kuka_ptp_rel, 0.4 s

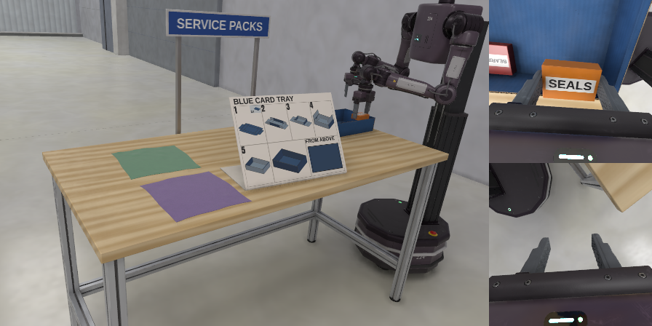R joints -9 18 -21 122 41 -111 -95, 361 -203 116, 0 0 -100, 99 -17 0, 60. L joints 4 4 -26 102 23 -104 -59, 436 111 81, 0 0 -100, -88 -47 0, 74. Torso joints 845. Base. Camera 1262 1885 533, -14 -92 -37, -99 12 7

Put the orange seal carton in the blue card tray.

L: PTP_REL {A1 -1.78, A2 -1.72, A3 1.48, A4 -4.59, A5 -0.53, A6 5.86, A7 -1.21}
L: GRIP(68.8)
